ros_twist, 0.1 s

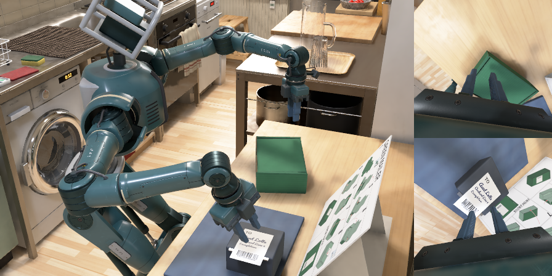R 424 -494 951, 35 18 -92, 62 69 37, 34. L 581 113 960, 1 0 -100, 37 -93 0, 28. Base. Camera 402 -1393 1682, -7 88 -47, 100 7 -2

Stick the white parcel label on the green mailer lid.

right_twist: {linear: {x: -0.046, y: -0.126, z: 0.006}, angular: {x: -0.19, y: -0.14, z: 1.49}}
right_gripper: {position: 0.034}
left_twist: {linear: {x: 0.000, y: 0.000, z: 0.000}, angular: {x: 0.00, y: 0.00, z: 0.00}}
left_gripper: {position: 0.028}
cmd_vel: {linear: {x: 0.000, y: 0.000}, angular: {z: 0.00}}
